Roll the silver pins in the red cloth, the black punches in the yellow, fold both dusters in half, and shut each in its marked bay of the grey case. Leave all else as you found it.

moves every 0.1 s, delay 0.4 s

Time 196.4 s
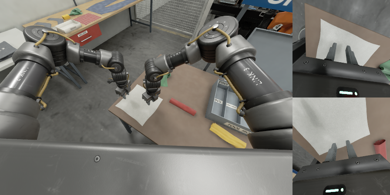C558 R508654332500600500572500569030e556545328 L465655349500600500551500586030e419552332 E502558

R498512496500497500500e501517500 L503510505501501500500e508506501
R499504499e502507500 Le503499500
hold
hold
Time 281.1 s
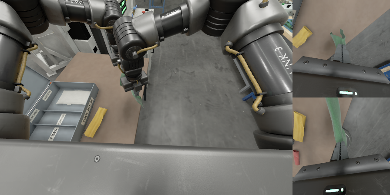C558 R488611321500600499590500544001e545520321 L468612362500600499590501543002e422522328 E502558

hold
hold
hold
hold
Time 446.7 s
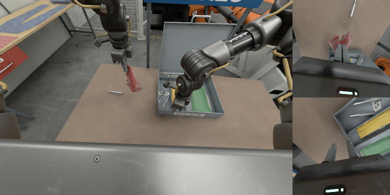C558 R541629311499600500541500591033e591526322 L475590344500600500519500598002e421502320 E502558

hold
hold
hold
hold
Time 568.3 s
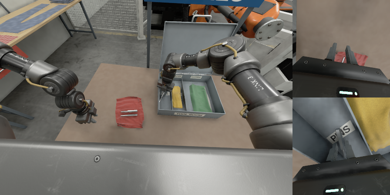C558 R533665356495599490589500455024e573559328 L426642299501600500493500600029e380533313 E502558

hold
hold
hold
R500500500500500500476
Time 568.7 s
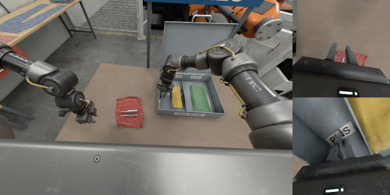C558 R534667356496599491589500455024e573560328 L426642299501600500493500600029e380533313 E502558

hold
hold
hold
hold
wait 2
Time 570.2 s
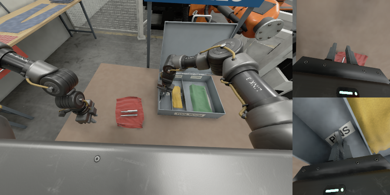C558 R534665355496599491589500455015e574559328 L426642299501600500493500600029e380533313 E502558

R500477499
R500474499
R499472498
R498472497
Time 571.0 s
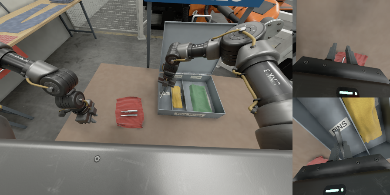C558 R533647354496599491589500455015e578546328 L426642299501600500493500600029e380533313 E502558

R474498478500515500500e490501501
R473499479500515500500
R473499479500515500500
R474499478499515501500
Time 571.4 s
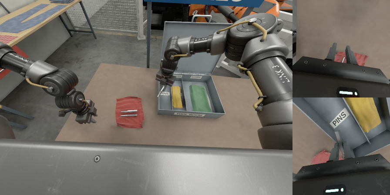C558 R526641349494599491582500443015e578543327 L426642299501600500493500600029e380533313 E502558

R473499478500514501500
R474499479500514500500
R474499479500514500500
R473499478499514500500
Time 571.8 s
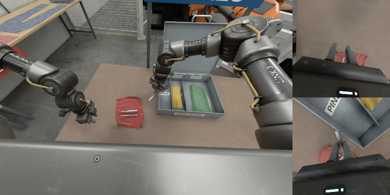C558 R515641340492599493568500427015e573545328 L426642299501600500493500600029e380533313 E502558

R474500479500515500500
R474502479500515500500
R475507480500513500500
R476512480500510500500
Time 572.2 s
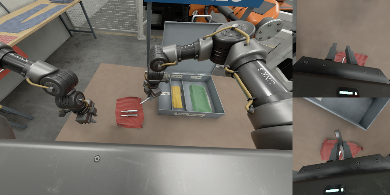C558 R504640331491599495551500414015e566548328 L426642299501600500493500600029e380533313 E502558

R477515481500509501500
R477516482500510501500e476515496
R478517482500510500500e475514495
R478517482500509500500
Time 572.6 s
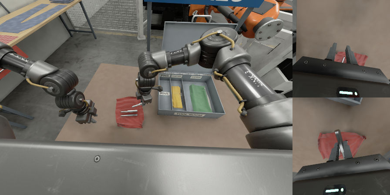C558 R493643322491600497534500406015e556553328 L426642299501600500493500600029e380533313 E502558

R478517481500509500500
R478516483500509500500 L500499500
R481517484500508500500
R484518487500507501500
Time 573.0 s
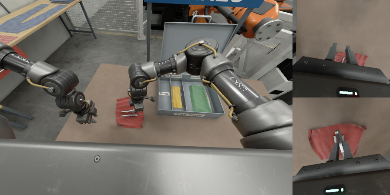C558 R483651315490599498520500402015e546560326 L426642299501600500493500600029e380533313 E502558

R491517492500504501500
R497516497
R500515500
R500514500
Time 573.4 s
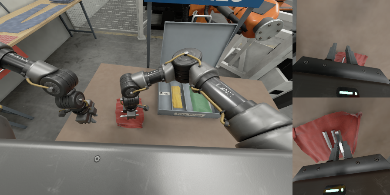C558 R475658308490599499508500400015e537567322 L426642299501600500493500600029e380533313 E502558

R500508500
hold
hold
hold
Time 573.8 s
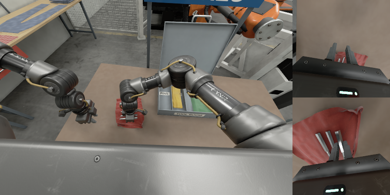C558 R474665307489599499507500400015e536572321 L426642299501600500493500600029e380533313 E502558

R501501499
R500502499500501499500
R500503499
R500502499
R501502499
R501502499
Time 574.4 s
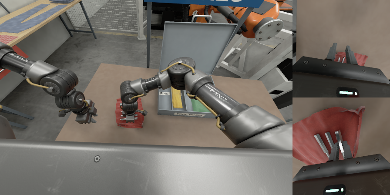C558 R474666307489599499507500400015e536573320 L426642299501600500493500600029e380533313 E502558

hold
R500501500
hold
hold
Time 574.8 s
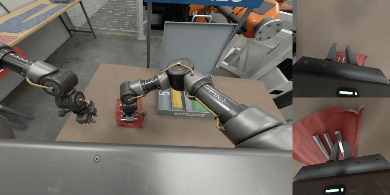C558 R474667307490600499506500400015e535574320 L426642299501600500493500600029e380533313 E502558

hold
R500499498501500500510
R500499497501500500506
R500500498500500500500
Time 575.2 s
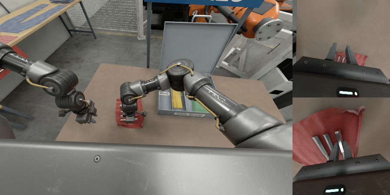C558 R474668307490600499506500400015e535574320 L426642299501600500493500600029e380533313 E502558

hold
hold
hold
hold
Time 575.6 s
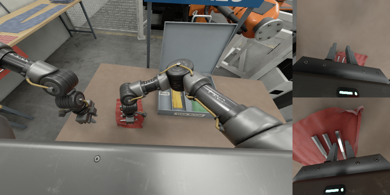C558 R474668306490600500506501400021e535574320 L426642299501600500493500600029e380533313 E502558

hold
R501495500
R501490500
R500488501
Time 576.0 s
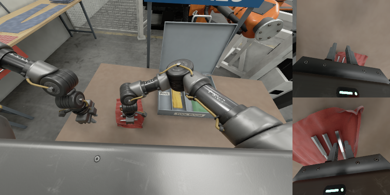C558 R474668306490600500506500400021e535575320 L426642299501600500493500600029e380533313 E502558

R499489502500500500521e501489503
R499491505
R498494508499500500540
R497496510
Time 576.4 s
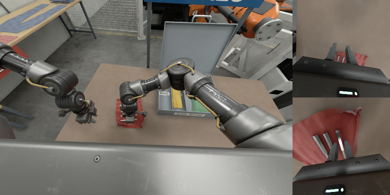C558 R474665306490600500506500400021e535573321 L426642299501600500493500600029e380533313 E502558

R497498511500500501526
R497499510
R498501509500500500508
R498504507
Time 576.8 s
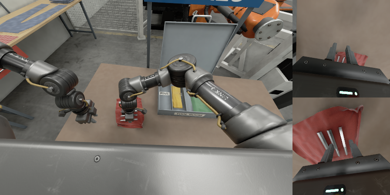C558 R474662309490599499506500400061e535569321 L426642299501600500493500600029e380533313 E502558

R499507505
R500508502
R500508501
R500508500
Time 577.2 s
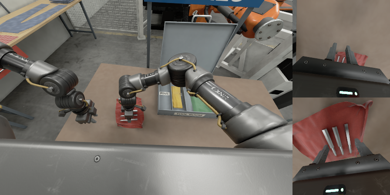C558 R472662313490599499506500400082e535569321 L426642299501600500493500600029e380533313 E502558

R500508500
R500506500
hold
hold
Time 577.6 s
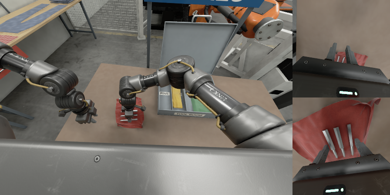C558 R472666314490599499506500400082e534572321 L426642299501600500493500600029e380533313 E502558

hold
R501500500501499500495
R500500501501499500491
hold
hold
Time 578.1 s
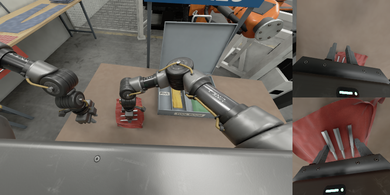C558 R472667314490599499506500400082e534573320 L426642299501600500493500600029e380533313 E502558

hold
R500499501500500500495
hold
R500500501
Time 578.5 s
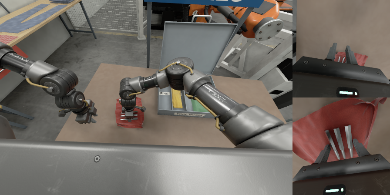C558 R472667314490599500507500400073e534573320 L426642299501600500493500600029e380533313 E502558

hold
R501500500500500500495
hold
R500500501500500500496
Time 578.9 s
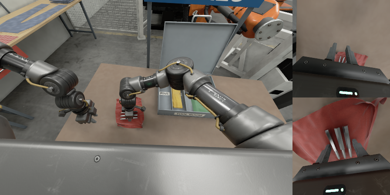C558 R472667315490599500507500400068e534573320 L426642299501600500493500600029e380533313 E502558

R500500501
R500500501500500500495
hold
R500500501500500500496
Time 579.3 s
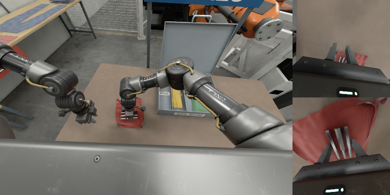C558 R472667315490599500507500400059e534573320 L426642299501600500493500600029e380533313 E502558

R500500501
R500500501500500500495
R500499501
R500500501
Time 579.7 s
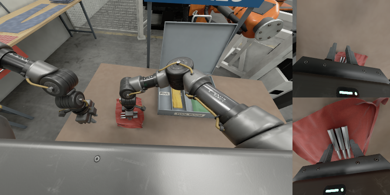C558 R472667315490599500507500400050e534573320 L426642299501600500493500600029e380533313 E502558

hold
hold
hold
hold
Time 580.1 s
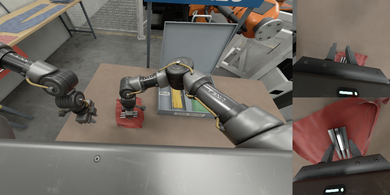C558 R472667316490599500507500400047e534572320 L426642299501600500493500600029e380533313 E502558

hold
hold
hold
hold
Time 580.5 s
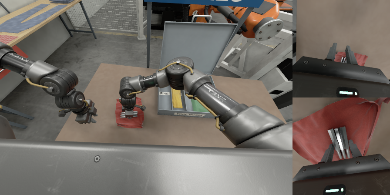C558 R472667316490599500507501400047e534572320 L426642299501600500493500600029e380533313 E502558

hold
hold
R500500500500500500507
hold
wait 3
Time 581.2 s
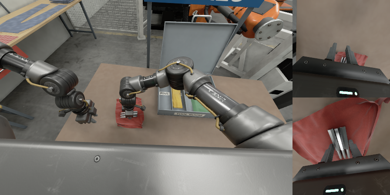C558 R472667316490599500507501400047e534572320 L426642299501600500493500600029e380533313 E502558

hold
R501495500 L502501500
R501489500 L504502500e500507502
R501487500 L505503500e499510502
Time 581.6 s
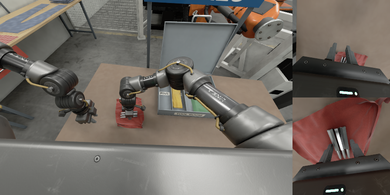C558 R472667316490599500507501400054e534572320 L426642299501600500493500600029e380533313 E502558

R501487498500500500495 L505504500500500500497e499511502
R505488494 L508505499500502499497e501514503
R511490489499501501487 L512507497500503498500e500519503
R517493484 L517508496500504497500e503524505
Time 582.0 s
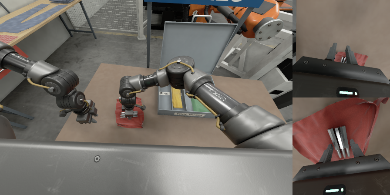C558 R472665316490599500507501400054e535570321 L427642299501600500493500600029e380536314 E502558

R521494481499500502493 L520509496500504497500e506524506
R521494479 L521510496500504497500e507527507
R521495480500500502495 L520511495500505497500e507528505
R518497481500501501500 L520512496500505496497e510522505
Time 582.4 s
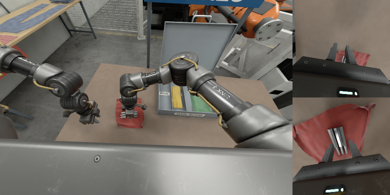C558 R476660313489599500506500400041e540568323 L431645299503600500496500600026e381543315 E502558

R515501481499501500497e509501502 L521514496500505496500e514518507
R510503484499501500500 L521514497500506497500e516517508
R506504486500502500500 L521513498500506498500e516518508
R504507487500502500500 L520515498500505498500e514519507
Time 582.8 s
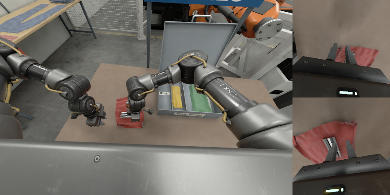C558 R484657304486599500506501400029e548569325 L440649297507600499503501600026e384554318 E502558

R503505488499502500496 L519514499500505498500
R503505488499502500500 L519514499500505498500
R504505488500502500500 L518514499500505498500
R502504492 L512509499
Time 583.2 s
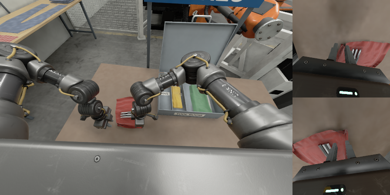C558 R488659298486599500504500400026e548570325 L449655296511599498511500599023e391561322 E502558

L504503499500501499500
hold
hold
R499504500 L500504500500501500500
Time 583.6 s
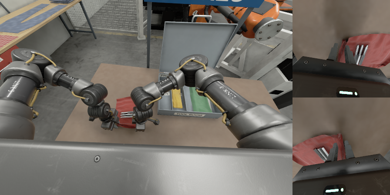C558 R489661293486599500501500400022e548573324 L456661295514599497518500598023e397567323 E502558

R498509500500501500500 L500509500500502500500
R497511500500502499500 L500511500500502500500
R496510500500502499500 L499510500501502500500
R497508499 L499508500
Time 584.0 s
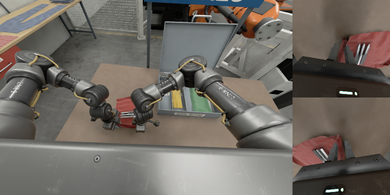C558 R489662293486599500501500400022e548574324 L457662295514599497518500598023e396568323 E502558

R499507499 L500506500
R500505500 L501505500
R500504501 L501504500
R500502500 L500503500
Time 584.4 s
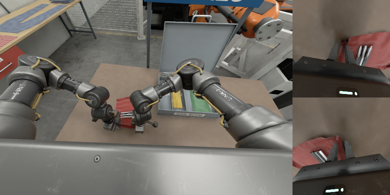C558 R488666293487599500499500400022e546577322 L456666295514599497521500598023e396572322 E502558

hold
hold
hold
hold
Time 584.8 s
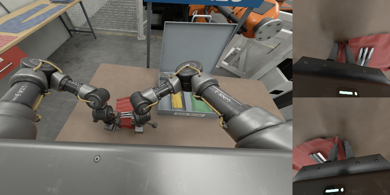C558 R487668293487599500499500400022e546578322 L456668295514599498521500598023e395573321 E502558

R500501500
R500502500 L500501500
R500502500 L500502500
R500502500 L500502500
hold
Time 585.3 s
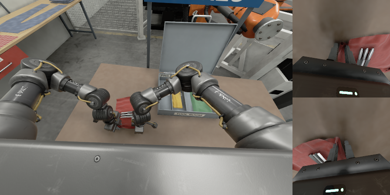C558 R487668293486599500499500400022e546578322 L456668295514599498521499598023e395573321 E502558

R500502500500500500496 L500502500499500500495
R500502501 L500502501
R500502502500500500492 L501502501500500500493
L500502501
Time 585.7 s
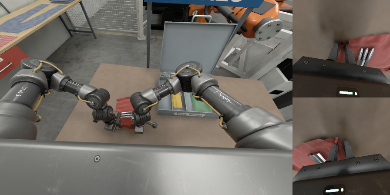C558 R487669293486599500499500400022e546579322 L456668296514599498521499598023e395574321 E502558

R500502502500500500496 L500502501499500500496
L500502502
R500501503500501500497 L500502502500500500497
L501502502
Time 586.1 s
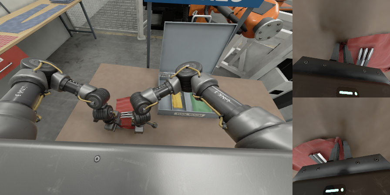C558 R487669293487599500499500400014e546579322 L456668296514599498521499598014e395573321 E502558

R500502503 L501501502
L500502502
R500502503 L500502502
hold
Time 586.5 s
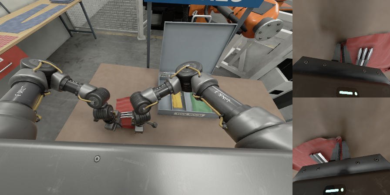C558 R487668294487599501498500400008e546579322 L457668297514599498521499598007e395573321 E502558

hold
hold
R501500501 L500500502499500501500
R501499502499499501500 L500499502
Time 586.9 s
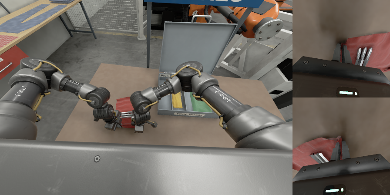C558 R487669295487599501498500400008e546578322 L457668297514599498521499598007e395573322 E502558

R500498502 L500498502
R500497502 L500498501499500500500
R500494502498500500500 L500496502498499500500
R499491504497500500500 L500494503497498500500
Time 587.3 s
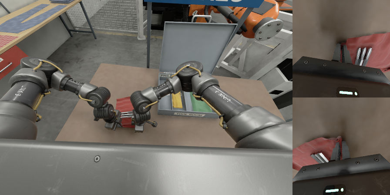C558 R487668295486599500498500400008e547578322 L457668298513599497521500598007e396572322 E502558

R499491506497499500500 L500493504496498500500
R500491506497499499500 L500493505496498500500
R500491506496500499500 L499493504497498500500
R500491505496500500500 L499493504497498500500
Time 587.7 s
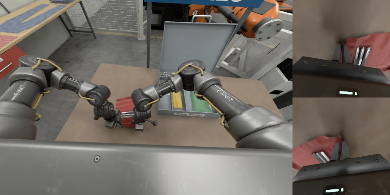C558 R487666296486599497499497400008e549577323 L457667299513599494520503598007e396571322 E502558

R500491505497499500500 L499493504497498500500
R499491505497499500500 L500493504497498500500
L500496502498498500500
R500499501
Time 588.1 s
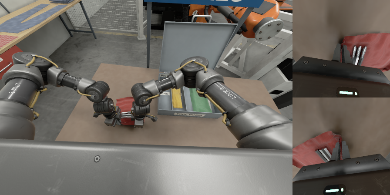C558 R487662298487599492499492400008e550574324 L456664300514599490517508598007e394567322 E502558

hold
hold
hold
hold
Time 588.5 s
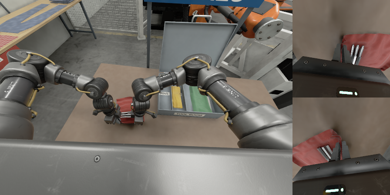C558 R487660300487599489500489401008e551572325 L456662301514598487514511598007e393565322 E502558

R500497505498500500500 L500497504497499500500
R500493509495500500500 L500494507495498500500
R499491512494500500500 L499492509495498500500
R499492512494499499500 L499493508495498500500
R499492512495499499500 L500493508494497500500
R499492512495500500500 L500493509494497500500
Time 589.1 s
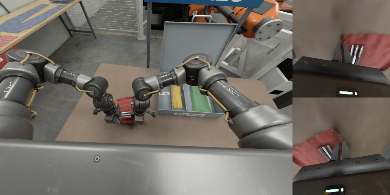C558 R487659302487598486500486401008e552571325 L456661303514598484513514598007e393564322 E502558

R500494512494500500500 L499494509494497500500
R500496513493499500500 L499497509494497500500
R499500513493499500500 L499500510493497500500
R499503513493499500500 L499502511493497500500
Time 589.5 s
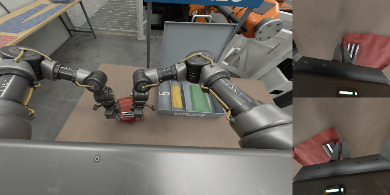C558 R487655307488597478501478402008e553568326 L456657306515596477509522597007e392561322 E502558

R499505513493499500500 L499503511493497501500
R499505513494499500500 L500504510493497501500
R499505512494498500500 L500504510493497501500
R500506512493498500500 L500504510493497500500
